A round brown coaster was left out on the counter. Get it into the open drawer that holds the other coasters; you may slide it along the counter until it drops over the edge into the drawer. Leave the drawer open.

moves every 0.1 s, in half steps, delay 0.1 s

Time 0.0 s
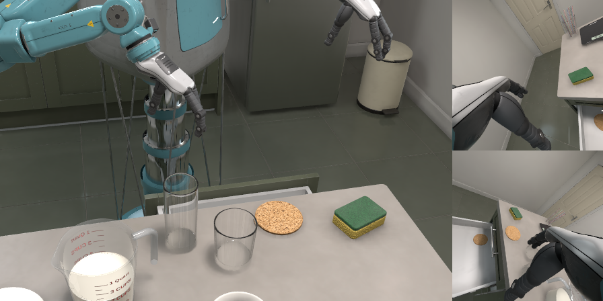C536 R484650478500600500587500450096t515488623i521606624m504606625e394622496 L577630524500600500414500550096t515512623i521394624m504394625e567600607

hold
Re505512503
Re512532510
Re519546515
Re524550518
R502500500e527548515
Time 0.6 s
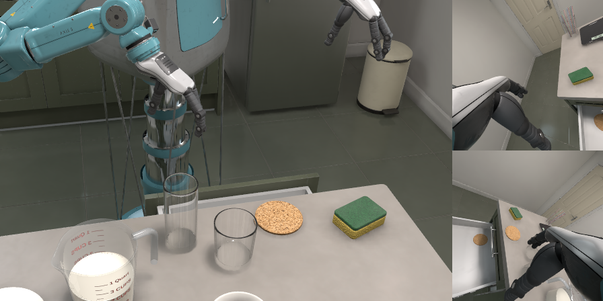C536 R484650478500600500586500450096t515488623i521606624m504606625e396628497 L577630524500600500414500550096t515512623i521394624m504394625e567600607

R517506495500506502500e531526494
R540512486502514502500
R567520479502522502500
R584526471503530504500
R591530468503532504500
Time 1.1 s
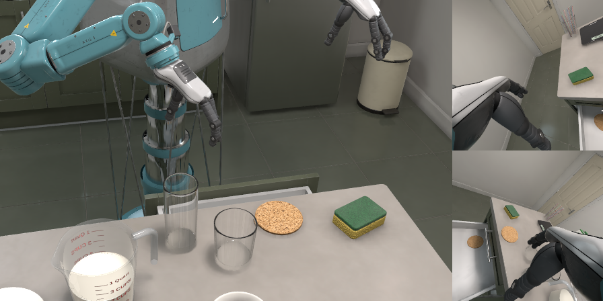C536 R495654475498600502580503440096t515488623i521606624m504606625e406632492 L577629524500600500414500550096t515512623i521394624m504394625e567600607

R593532467500534502500
R595534467502534502500
R596536469502532502500
R592542472503532504500
R591548474503534504500
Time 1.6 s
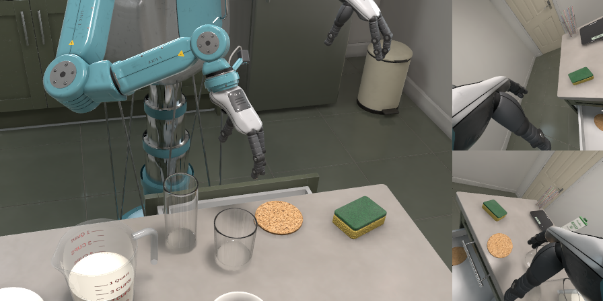C536 R519663466495600505557507418096t515488623i521606624m504606625e435637484 L577630524500600500414500550096t515512623i521394624m504394625e567600607

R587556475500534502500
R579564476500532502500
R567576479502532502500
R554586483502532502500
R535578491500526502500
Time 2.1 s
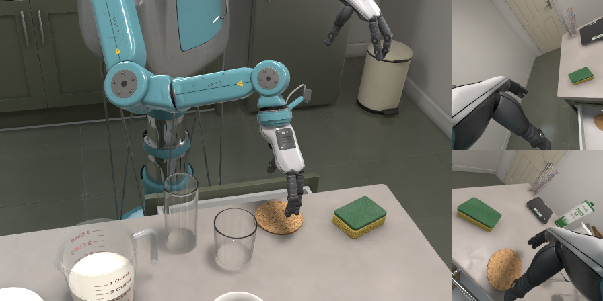C536 R540680459494599509530511405096t515488623i521606624m504606625e462642491 L578630524500600500414500550096t515512623i521394624m504394625e567600607

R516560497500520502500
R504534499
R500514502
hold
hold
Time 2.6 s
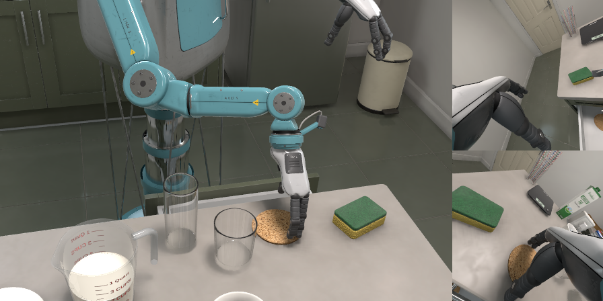C536 R543690458493599510518512402096t515488623i521606624m504606625e470643496 L577629524500600500414500550096t515512623i521394624m504394625e567600607

hold
R497494466502502500500
R492490430
R490498416
R491510424
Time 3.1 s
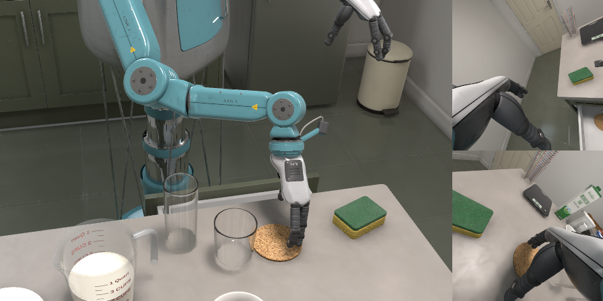C536 R542689449494599511517512402096t515488623i521606624m504606625e471641494 L577630524500600500414500550096t515512623i521394624m504394625e567600607

R495508454
R497502484
hold
hold
R500502500
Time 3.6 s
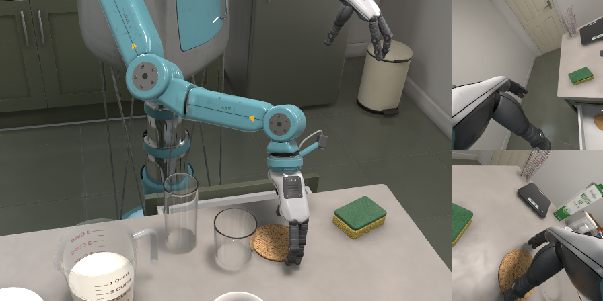C536 R541690441494599511517512402096t515488623i521606624m504606625e473637492 L577630524500600500414500550096t515512623i521394624m504394625e567600607

R500506498498500498500
R500508498
R500510498
R500512498
R500512498
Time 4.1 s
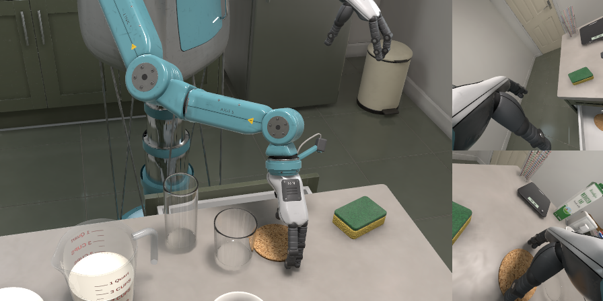C536 R541693440495599510517511402096t515488623i521606624m504606625e473638492 L577630524500600500414500550096t515512623i521394624m504394625e567600607

R500512498
R500512498
R500500500
hold
Rm500501500
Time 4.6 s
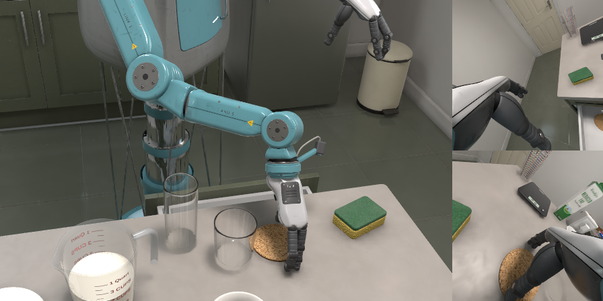C536 R541693440495599510517511402096t515488623i521606624m504606625e473638492 L577630524500600500414500550096t515512623i521394624m504394625e567600607

hold
hold
hold
R493500518
R489498537500500502500
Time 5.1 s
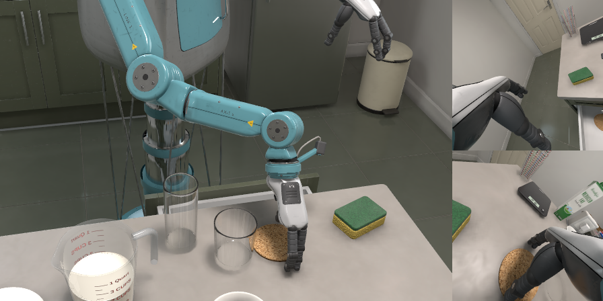C536 R541693440495599510517511402096t515488623i521606624m504607625e473638492 L577630524500600500414500550096t515512623i521394624m504394625e567600607

R485498550
R483500560
R479502582m500499500
R475500601
R471500610
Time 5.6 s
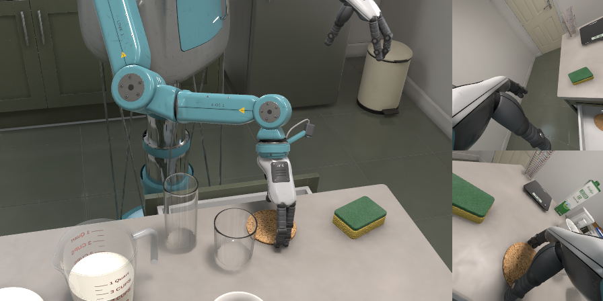C536 R536693458494599510517511402096t515488623i521606624m504607625e465645495 L577630524500600500414500550096t515512623i521394624m504394625e567600607

R471500612
R473502611502500502500
R474500607e476524531
R477494592e484518524
R483488569
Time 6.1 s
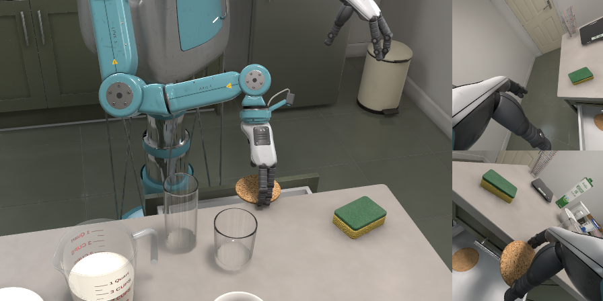C536 R528693487494599510517511402096t515488623i521606624m504606625e455654504 L577629524500600500414500550096t515512623i521394624m504394625e567600607

R491490538
hold
hold
hold
R500500500
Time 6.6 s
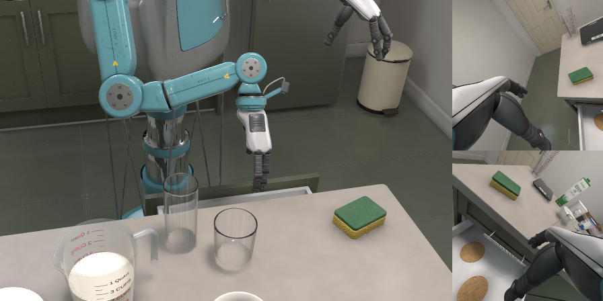C536 R527691494494599511517512402096t515488623i521606624m504606625e454656507 L577630524500600500414500550096t515512623i521394624m504394625e567600607

R498498500
R492488502493494497500
R482474503487490496500
R471458506482484493500
R464446505478480492500
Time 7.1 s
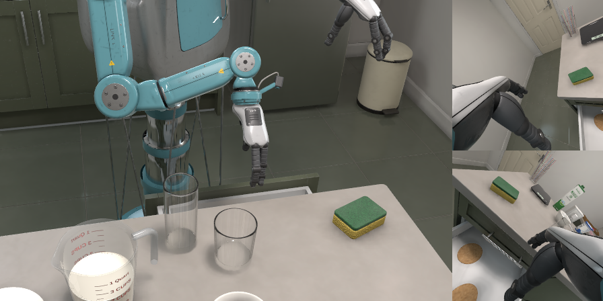C536 R523686494496600502524503403096t515488623i521606624m504606625e449655505 L578630524500600500414500550096t515512623i521394624m504394625e567600607

R462442505474478493500
R464446505476480492500
R471458506481484496500
R480470504487488496500
R490486502494494499500
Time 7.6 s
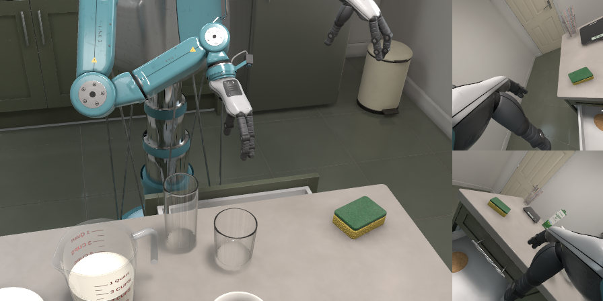C536 R516674495503599484539484409096t515488623i521606624m504606625e440652500 L577629524500600500414500550096t515512623i521394624m504394625e567600607

R496496501498498500500
R500500500
hold
hold
hold
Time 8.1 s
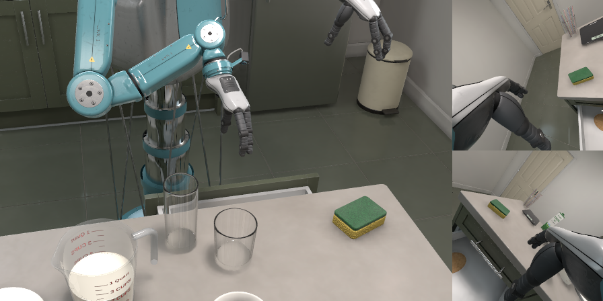C536 R515672495503598482541482410096t515488623i521606624m504606625e438652499 L577630524500600500414500550096t515512623i521394624m504394625e567600607

hold
hold
hold
hold
hold
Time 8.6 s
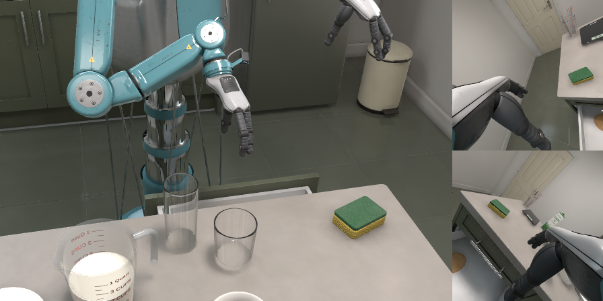C536 R515672495503598482541482410096t515488623i521606624m504606625e438652499 L577630524500600500414500550096t515512623i521394624m504394625e567600607

done
